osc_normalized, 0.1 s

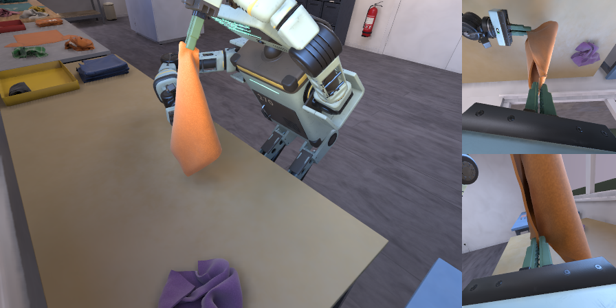R 547 84 184, 10 100 0, 100 -10 1, 4. L 563 122 444, 45 0 -89, 23 97 11, 6. Base. Camera 884 720 626, -47 -63 -61, -80 60 0

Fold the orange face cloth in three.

[0.000, 0.000, 0.000, 0.000, 0.000, 0.000, 0.89, 0.000, 0.000, 0.000, 0.000, 0.000, 0.000, 0.92, 0.000, 0.000, 0.000]
